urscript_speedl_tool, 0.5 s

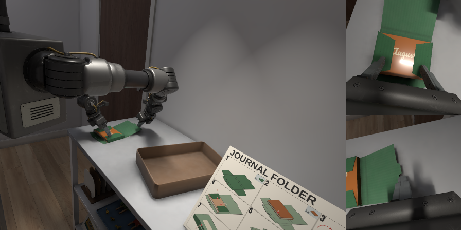R -134 525 1153, -41 82 39, 68 0 73, 0. L -306 529 1020, 34 88 33, 70 0 -71, 88. Base. Camera 561, 5 35 94, 99 -14 0

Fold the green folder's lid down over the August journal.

speedl(in_tool([0.053, -0.050, -0.074, 0.00, 0.00, 0.00]), a=5) # right
rq_move(255) # right
speedl(in_tool([0.000, 0.000, 0.000, 0.00, 0.00, 0.00]), a=5) # left
rq_move(50) # left
set_base([0.000, 0.000, 0.000])
